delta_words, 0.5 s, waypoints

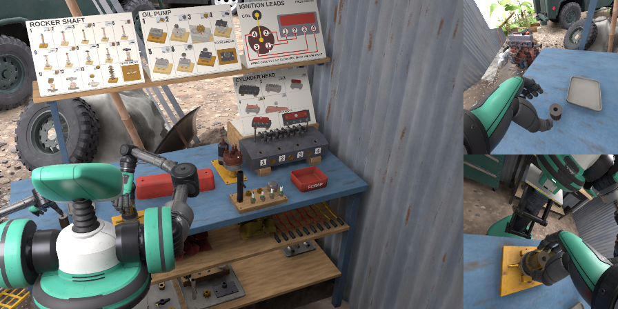R -409 1080 1419, 1 100 -1, -19 0 -98, 47, tips 15 16 124, 22 78 126, 3 80 125, -13 74 121, -28 76 109. L -705 1077 1393, 21 89 41, 89 0 -46, 63, tips 15 -8 125, 21 -86 126, 4 -85 125, -13 -86 122, -27 -87 110. Base. Camera 1186, 0 51 86, 100 0 0

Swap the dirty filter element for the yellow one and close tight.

R left 2 up 1 near 3 cw 59 close 16t503537488i499476494m501486497r500498500l500497500 L right 0 open 1t500500500i500500500m500500500r500500500l499496499 B500500500
